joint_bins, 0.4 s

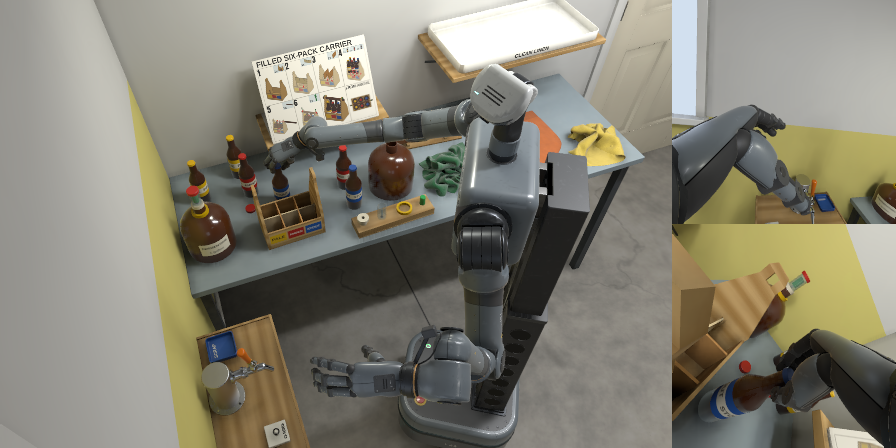R joints 39 34 -29 54 60 -30 -39, 765 -324 187, 36 -13 -92, 78 58 23, 24, tips 17 27 124, 25 66 125, 6 68 125, -13 40 67. L joints -11 19 79 141 82 -87 31, 313 513 554, 70 -46 -55, -69 -64 -34, 96, tips 17 13 122, 29 -106 123, 6 -107 125, -18 -107 121. Torso joints 855. Base. Camera 154 973 1565, 19 -61 -77, -97 -24 -6

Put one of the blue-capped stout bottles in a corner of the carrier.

128 128 128 128 128 128 128 15 129 140 124 128 124 126 128 120 126 128 128 126 128 128 128 128 128 128 128 255 128 128 128 128 128 128 128 128 128 128 128 128 128 128 128 128
